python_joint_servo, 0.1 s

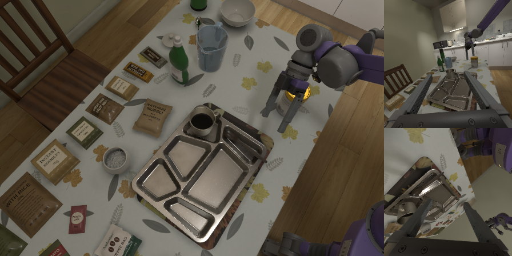R joints 42 22 126 39 109 -67, 357 -343 194, 8 66 -75, -52 67 53, 80. L joints 21 30 135 87 101 77, 471 123 285, 18 -98 -7, -98 -17 -11, 80. Torso joints 311. Camera 468 64 904, 13 -39 -91, -94 -34 1
right.servo_j([0.727, 0.384, 2.191, 0.680, 1.901, -1.172])
right.gripper.move(0.080)
left.servo_j([0.373, 0.520, 2.361, 1.521, 1.759, 1.344])
left.gripper.move(0.080)
torso.move(0.311)

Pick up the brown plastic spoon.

right.servo_j([0.663, 0.409, 2.174, 0.587, 1.884, -1.463])
right.gripper.move(0.070)
